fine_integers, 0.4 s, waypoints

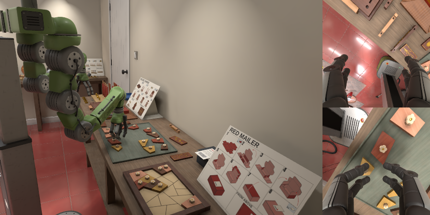R 396 -103 70, 0 -1 -100, 93 37 0, 31, tips 18 -23 147, 18 24 146, -18 23 147, -18 -23 146. L 459 463 209, 0 0 -100, 34 -94 0, 126, tips 18 74 147, 18 -74 147, -18 -74 147, -18 74 147. Base. Camera -284 -1114 640, 68 67 -30, 71 -70 4
39648,-10313,7029,17558,25945,-147,3100,1826,-2323,14658,1842,2377,14647,-1842,2343,14679,-1842,-2341,14627,45935,46269,20938,-30945,-5379,78,12610,1842,7400,14657,1842,-7407,14654,-1842,-7407,14654,-1842,7408,14653,0,0,0

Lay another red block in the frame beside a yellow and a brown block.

40044,-6109,5563,19316,24802,-23,3110,1826,-2328,14657,1842,2400,14643,-1842,2352,14674,-1842,-2351,14622,45934,46299,20915,-30946,-5380,73,12610,1842,7402,14657,1842,-7410,14652,-1842,-7410,14652,-1842,7409,14653,-6,-9,-1
